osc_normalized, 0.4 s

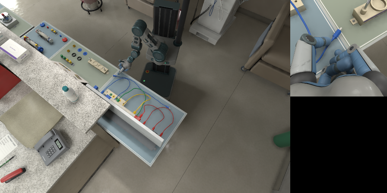R 344 -315 821, 42 -54 -73, -88 -5 -47, 19, tips 0 -39 157, -16 0 125, 0 -2 145, 23 0 95. Base. Camera 1149 227 2247, -39 -14 -91, -29 96 -3

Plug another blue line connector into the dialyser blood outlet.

[0.046, -0.069, -0.029, 0.000, 0.000, 0.007, 0.98, 0.000, 0.000, 0.000, 0.000, 0.000, 0.000, 0.000, -0.011, -0.003, 0.000, 0.000, 0.000, 0.000, 0.000, 0.000]
